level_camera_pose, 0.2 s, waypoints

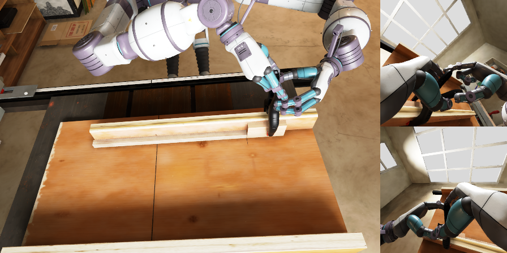R 193 552 522, 64 77 2, 2 0 -100, 50, tips 22 12 154, 22 108 156, 9 56 79. L 199 594 521, -98 18 -2, -2 0 100, 67, tips 22 -15 153, 30 -104 155, 6 -101 154. Camera 814, -7 82 57, 100 9 0
R548638380564577502502500400050t500500500i500500500m500500500 L550648380402518498498500600067t500500500i500500500m500500500

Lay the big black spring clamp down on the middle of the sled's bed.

R548634380564577501502500400035t501527497i502474499 L550645380402518498498500600052t501472496i500517499m501511498
